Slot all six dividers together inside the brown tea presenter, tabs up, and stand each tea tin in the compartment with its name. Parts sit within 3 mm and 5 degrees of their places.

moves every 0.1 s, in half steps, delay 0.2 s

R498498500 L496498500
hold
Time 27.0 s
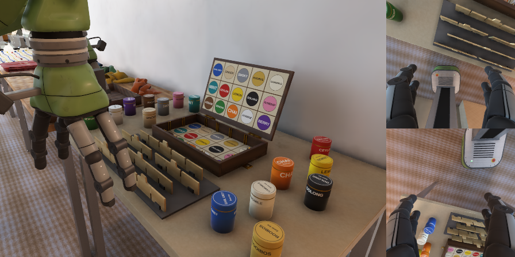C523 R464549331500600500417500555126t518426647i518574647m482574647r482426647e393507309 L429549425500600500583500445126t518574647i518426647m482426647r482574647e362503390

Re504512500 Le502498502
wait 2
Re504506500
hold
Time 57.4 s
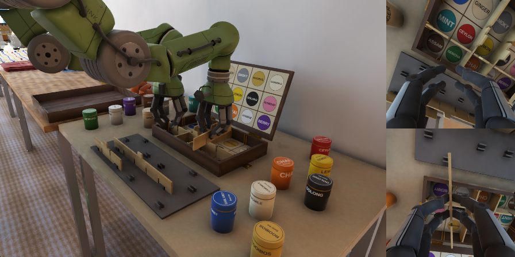C523 R519576428495600499424497565000t518493646i518508646m482508646r482493646e469516373 L482578452500600502594500466018t519517646i518483647m482483646r482517646e407523432

R522504522500514500500 L440500472498462502500
R507510507 L440500472500462500500
R498512498 L438500470500462500500
R498508498 L438500470498462500500
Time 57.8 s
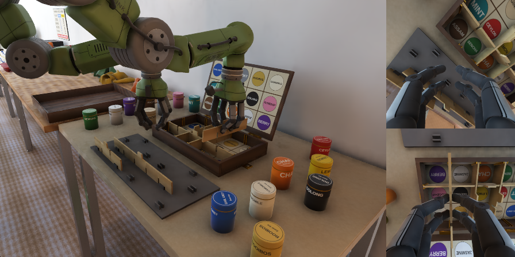C523 R528577437494600499436497577000t518493646i518508646m482508646r482493646e478511382 L471578446500600501600500492018t519517646i518483647m482483646r482517646e396525429

R498504498t500516492i500477487 L440500470498460502500
L442500473500460502500
L442500473500462500500
L440500472500462500500
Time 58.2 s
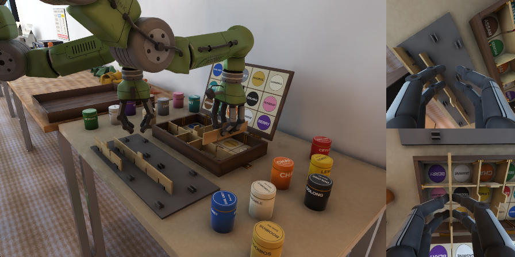C523 R528579437494600499437497577000t518493646i518508646m482508646r482493646e478511382 L458578440500600501598500520018t519517646i518483647m482483646r482517646e383526426

R498498500500500498500 L440500472498462500500
L440500470498462500500
L444500473498466502500
L454500478500470502500
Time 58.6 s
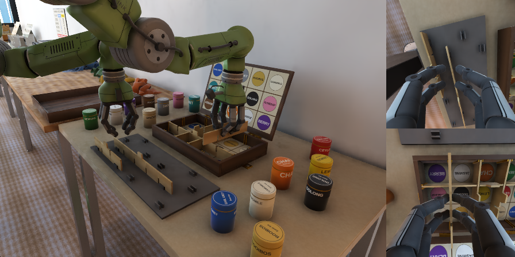C523 R528579437495600499437497577000t518494646i518508646m482508646r482493646e478511382 L447578435500600501589499546018t519517646i518483647m482483646r482517646e370525424

L473500487500482500500
L488500495
L498500498
hold
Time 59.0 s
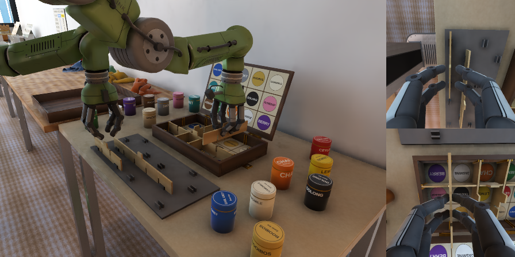C523 R528579437495600499436498577000t518494646i518508646m482508646r482493646e478511382 L437578431500600500578500563018t519517646i518483647m482483646r482517646e361523424

hold
hold
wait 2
L500500498
hold
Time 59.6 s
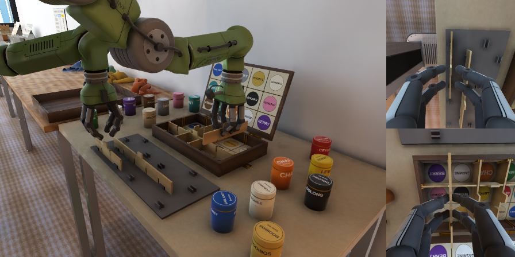C523 R528579437495600499436498577000t518494646i518508646m482508646r482493646e477511382 L437578430500600500578500563018t519517646i518483647m482483646r482517646e361523424

L498500498
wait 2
R498510496 L498518498
R496518496500502500500 L500536500
R496516496 L500546500
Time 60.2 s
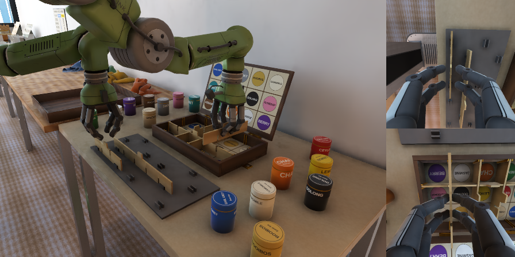C523 R528579437495600499436498577000t518494646i518508646m482508646r482493646e477511382 L437578430500600500578500563018t519517646i518483647m482483646r482517646e361523424

R500508498 L498548500t500498500i500503500m500502500r500498500
R500508498 L498546498t500495500i500506500m500505500r500496500
R498510498 L498540498
R500506500 L498522498t500495500i500506500m500505500r500496500
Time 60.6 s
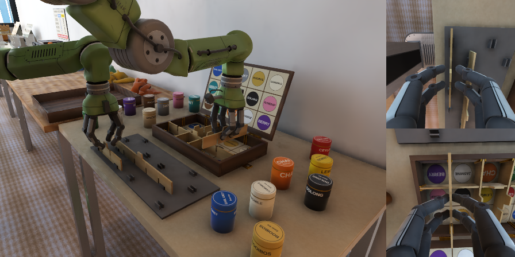C523 R528582436495600499437498578000t518494646i518508646m482508646r482493646e477512382 L438587430500600500578500563017t519516646i518483647m482483646r482517646e361524424

R502504502 L496508500500500500500t500495500i500506500m500505500r500496500
R502504502 Lt500495500i500506500m500505500r500496500
R500508500 Lt500495500i500506499m500505500r500496500
R498508498502500498500 Lt500501500i500501499m500505500r500496500
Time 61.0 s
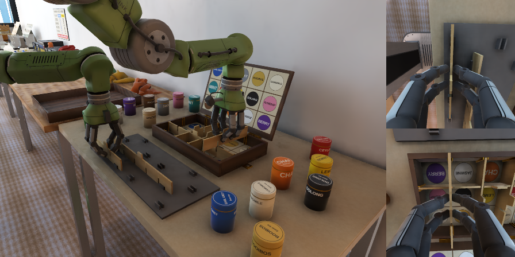C523 R528584437495600499437498578000t518493646i518508646m482508646r482494646e478512382 L437592430500600500578500563004t519510646i518490647m482489647r482512646e361524424

R498506498504500496500 L500500498t500501499m500501500r500495500
R496502498 Lt500494498i500508497m500506498r500495498
Lt500487495i500517493m500514493r500487494
Lt500482492i500525487m500524487r500478488
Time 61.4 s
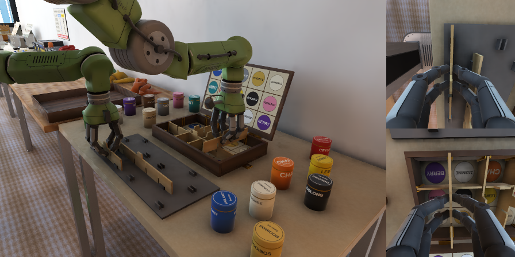C523 R528585437496600500437497578000t518494646i518508646m482508646r482494646e477513382 L437592430500600500578500563003t519510647i518491647m482492647r482509647e361524424

Lt500482490i500526485m500525485r500477486
Lt500482491m500524486r500477487
hold
R498500498 L498496500r500478488
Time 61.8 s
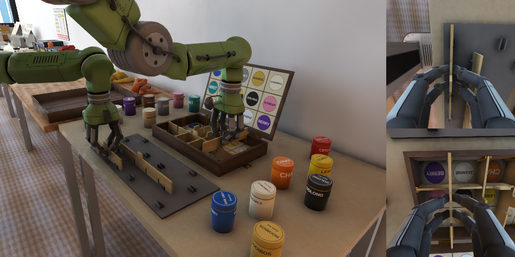C523 R528585437496600501437497578000t518494646i518508646m482508646r482494646e477513381 L438592430500600500578500563000t519507647i518493647m482493647r482508646e361524424

R498508498 L498478500
R498516498 L498454498
R498522500500500498500 L500432498
R498524498 L504424502500496500500
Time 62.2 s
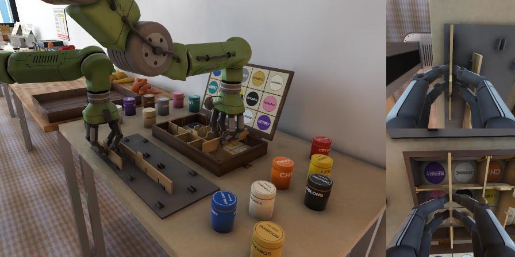C523 R528586437496600501437497578000t518494646i518508646m482508646r482494646e477513381 L437591430500600500578500563000t519507647i518493647m482493646r482507646e361524424

R498520498 L517440514500484500500
R498516498 L534464525500472502500
R498510498 L543484532500464502500
R500506500t500512495i500482490m500483492r500517491 L547494532500462502500
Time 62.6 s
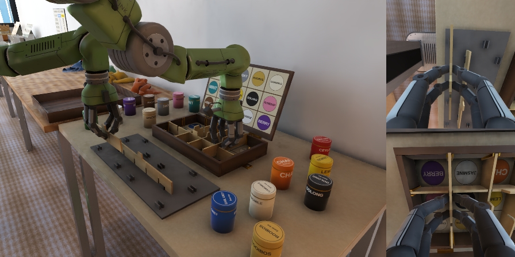C523 R528591437497600500437498578000t518494646i518508646m482508646r482493646e477513382 L439578431501600500575500567000t519507647i518493647m482493646r482507646e362524424

R500500500t500504498i500493497m500494497r500506497 L545498534500462502500
R498498498t500499500i500501500m500501500r500499500 L543500534500462500500
Rt500499500i500501500m500501500r500499500 L543500534500462500500
R498496498t500498500i500502500m500501500r500499500 L545500532500462500500
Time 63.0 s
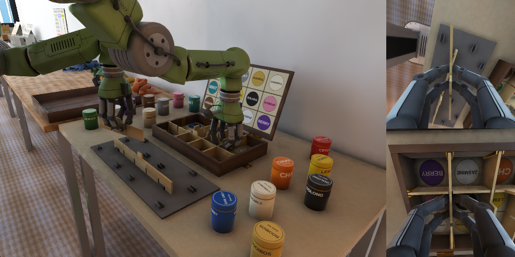C523 R528592437497600501437498578000t518493646i518508646m482508646r482493646e477513382 L448576438499600499555501583000t519507647i518493647m482493646r482507646e374526424

R498484498t500498500i500502500m500502500r500498500 L545498534500462500500
R498466500t500494500i500505500m500505500r500494500 L543498534500462500500
R498450500t500493500i500506500m500507500r500492500 L543498534500462500500
R496440500502498500500 L543498532502462500500
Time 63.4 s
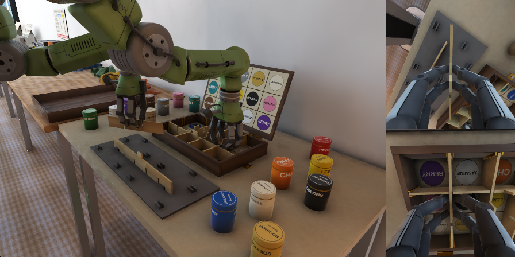C523 R528591437497600501437498578004t518491646i518511646m482510646r482491646e477513381 L457576445499600498531502595000t519507647i518493647m482493646r482507646e385526426

R483448492500488500500t500497500m500503500 L543498532502462500500
R467462487500476500500 L543498534500462500500
R453482482500468500500i500501500 L545498534500462500500
R447494481500464500500 L545498534500462500500t500482490i500526485m500523487r500479489
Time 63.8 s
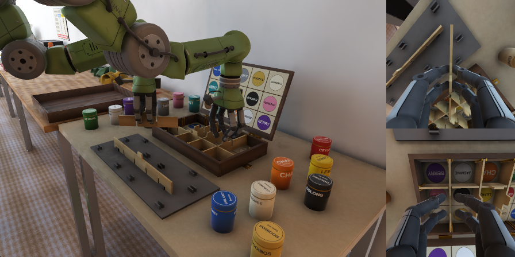C523 R527581436498600502435497576016t518484646i518516646m482517646r482483646e475514379 L467576453499600498504502600000t519507647i518493647m482493646r482507646e395526430

R447500481500462500500 L543498532500462500500
R447500481500462500500 L543498534500462500500
R446500479500462500500 L547500536502462500500
R446498479500462500500 L551498539502462500500
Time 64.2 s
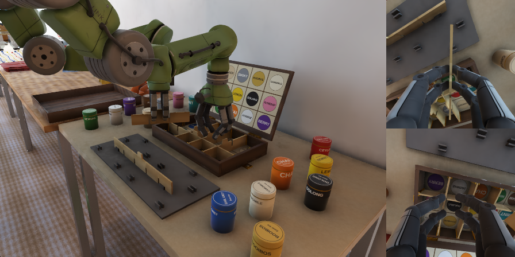C523 R517578433498600501418498558018t518483646i518517646m482517646r482483646e468517374 L476576460498600497477502597000t519507646i518493647m482493646r482507646e405523434

R448500479500462500500 L556498543500462500500
R447500481500462500500 L560498546500464500500
R447500481500462500500 L556498543500470500500
R446500481500462500500 L545498536500476500500
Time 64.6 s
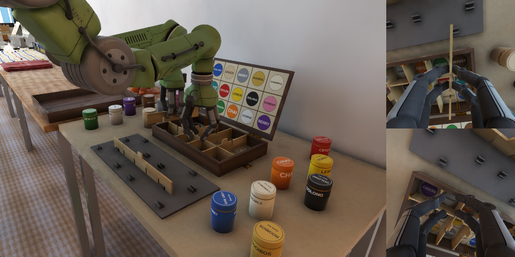C523 R506578429498600501406498534018t518483646i518517646m482517646r482483646e460519367 L487576468498600497451502587000t519507646i518493647m482493646r482507646e417519440

R446500479500462498500 L524504520500486498500
R446500479500462498500 L508510505
R446498479500462500500 L498512498502500498500
R448498479500462500500 L498508498
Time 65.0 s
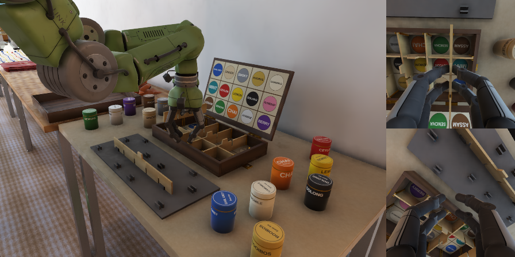C523 R496578425499600501400499507018t518483646i518517646m482517646r482483646e454520360 L496577475497600496437502577000t519507646i518493647m482493646r482507646e427512446

R448500479500462500500
R447500481500462500500
R447500481500462500500 Li500527484m500522488r500480489
R447500481498462500500
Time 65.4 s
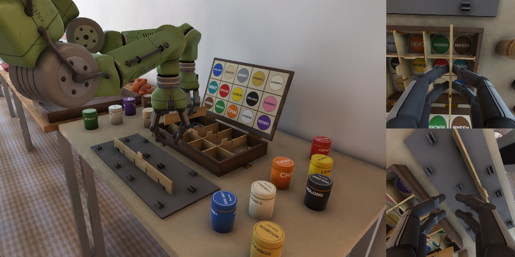C523 R485578421500600501402500480018t518483646i518517646m482517646r482483646e449520352 L496579475498600497437501577000t519507646i518493647m482493646r482507646e427512445

R447500481498462500500
R447500481500462500500
R449500481500466502500
R455500482500470502500
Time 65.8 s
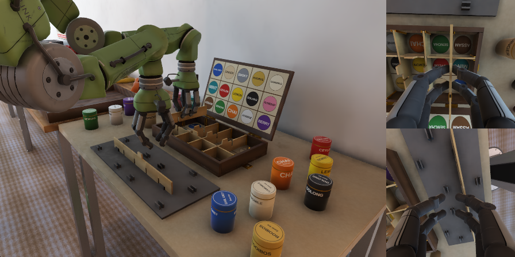C523 R475578417500600500411500454018t518483646i518517646m482517646r482483646e446519346 L496579475498600497437501577000t519507646i518493647m482493646r482508646e427512445

R473498489500482500500
R490498495500492500500
hold
hold
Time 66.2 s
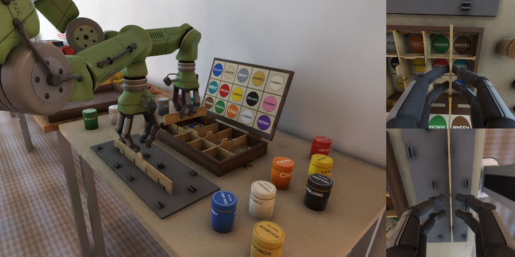C523 R466578414500600500422500437018t518483646i518517646m482517646r482483646e444518340 L496579475498600497437501577000t519507646i518493647m482493646r482508646e427512445

R498500500
hold
hold
hold
R498516502 L498508498
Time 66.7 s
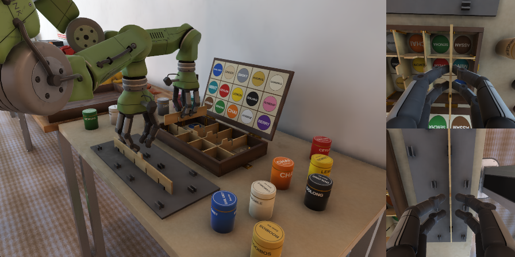C523 R466578414500600500423500437018t518483646i518517646m482517646r482483646e444518340 L496579475498600497437501577000t519507646i518493647m482493646r482508646e427512445

R496536502500502500500 L496518498500502500500
R496546502 L496516498
R498548502t500503500i500498500m500498500r500503500 L498508500
R498546500t500505500i500495500m500495500r500505500 L498506500
